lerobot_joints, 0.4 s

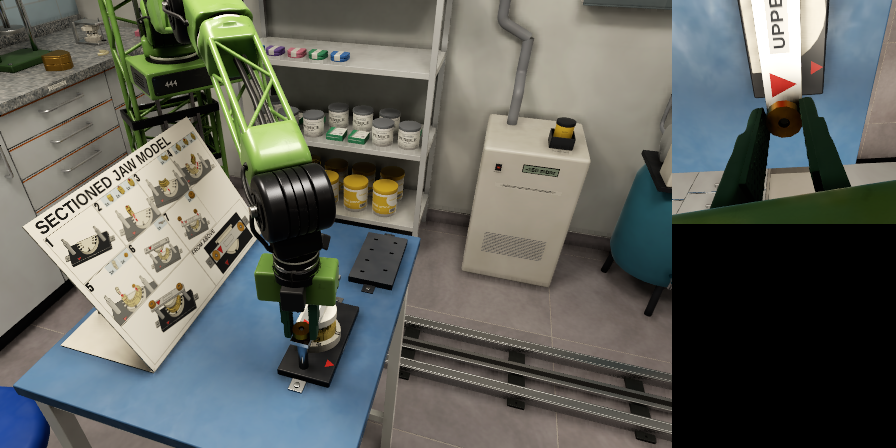R joints 12 73 43 0 63 -149, 1143 -234 948, 0 0 -100, 68 73 0, 27. Torso joints 816. Base. Camera 1589 -490 1513, -66 48 -57, 59 81 -1
{"j1.pos": 12.2, "j2.pos": 73.1, "j3.pos": 43.2, "j4.pos": 0.1, "j5.pos": 63.5, "j6.pos": -149.1, "grip.pos": 26, "t1.pos": 815.6, "forward.pos": 0.0, "left.pos": 0.0, "turn_left.pos": 0.0}

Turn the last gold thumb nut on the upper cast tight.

{"j1.pos": 12.2, "j2.pos": 73.1, "j3.pos": 43.2, "j4.pos": 0.0, "j5.pos": 63.4, "j6.pos": -119.2, "grip.pos": 0, "t1.pos": 815.6, "forward.pos": 0.0, "left.pos": 0.0, "turn_left.pos": 0.0}
